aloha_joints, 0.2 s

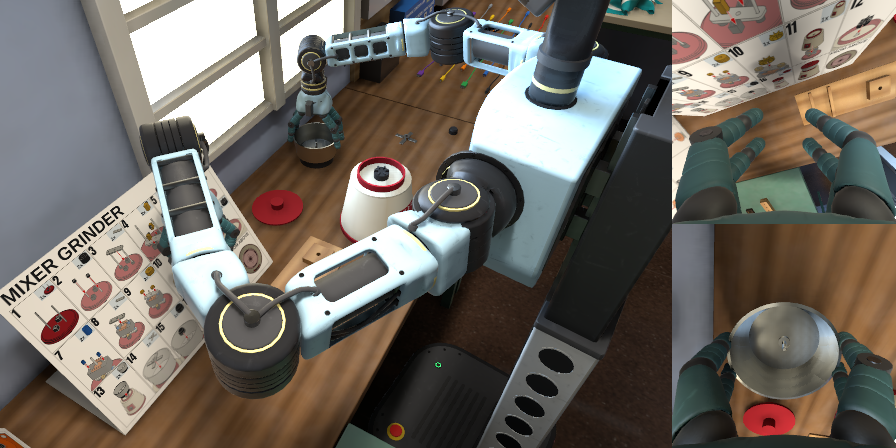R joints 85 20 -98 54 -88 79 12, 601 -163 68, 0 0 -100, -93 -37 0, 105, tips 19 -60 132, 19 62 131, -19 62 132, -19 -61 132. L joints 83 77 -75 110 -88 99 -70, 426 358 201, -1 0 -100, -23 -97 0, 43, tips 19 30 131, 19 -30 131, -19 -29 131, -19 30 131. Torso joints 669. Base. Camera -68 674 815, 42 -57 -70, -81 -58 0
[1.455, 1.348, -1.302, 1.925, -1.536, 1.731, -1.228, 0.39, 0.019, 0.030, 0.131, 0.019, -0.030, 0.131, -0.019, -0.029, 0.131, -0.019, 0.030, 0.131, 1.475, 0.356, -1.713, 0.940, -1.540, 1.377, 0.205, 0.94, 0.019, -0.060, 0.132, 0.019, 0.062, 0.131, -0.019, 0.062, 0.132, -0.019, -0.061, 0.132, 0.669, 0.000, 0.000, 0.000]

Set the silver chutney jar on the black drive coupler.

[1.455, 1.348, -1.302, 1.925, -1.536, 1.731, -1.228, 0.39, 0.019, 0.030, 0.131, 0.019, -0.030, 0.131, -0.019, -0.029, 0.131, -0.019, 0.030, 0.131, 1.481, 0.362, -1.712, 0.952, -1.539, 1.382, 0.211, 0.81, 0.019, -0.043, 0.135, 0.019, 0.032, 0.135, -0.019, 0.032, 0.135, -0.019, -0.032, 0.135, 0.669, 0.000, 0.000, 0.000]
